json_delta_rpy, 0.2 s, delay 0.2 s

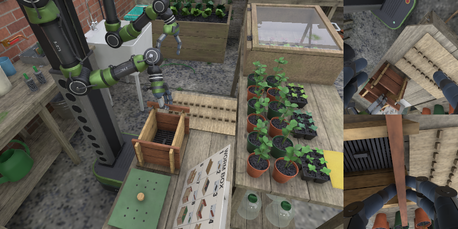R 465 -143 200, 28 7 -96, -2 100 7, 7, tips 0 -12 144, 12 12 146, -12 12 146. L 384 183 303, -8 -39 -92, 82 50 -28, 100, tips 0 59 146, 12 -58 147, -12 -58 147. Base. Camera 697 -822 864, -21 67 -71, 97 26 -4

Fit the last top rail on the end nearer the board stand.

{"right": {"position": {"x": 0.1, "y": -0.2, "z": -3.9}, "grip": 0.00}}
